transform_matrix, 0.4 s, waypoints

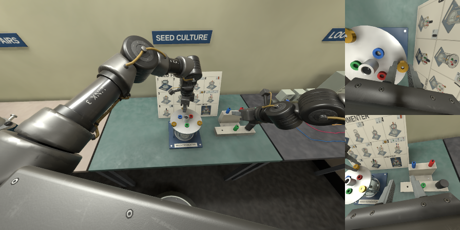R 576 -239 246, 65 29 -70, 40 -92 0, 42. L 624 39 166, 0 -1 -100, 100 2 0, 27. Base. Camera 125 15 686, 63 13 -76, 20 -98 0
right matrix: 0.645 0.401 0.651 0.576 0.282 -0.916 0.285 -0.239 0.710 -0.001 -0.704 0.246; gripper: 0.042
left matrix: -0.024 1.000 0.000 0.624 1.000 0.024 -0.005 0.039 -0.005 0.000 -1.000 0.166; gripper: 0.027
base: 0.000 0.000 0.000

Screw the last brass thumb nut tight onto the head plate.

right matrix: 0.645 0.401 0.650 0.577 0.282 -0.916 0.285 -0.239 0.710 -0.001 -0.704 0.246
left matrix: 0.762 0.648 0.005 0.625 0.648 -0.762 -0.004 0.039 0.001 0.006 -1.000 0.166; gripper: 0.023
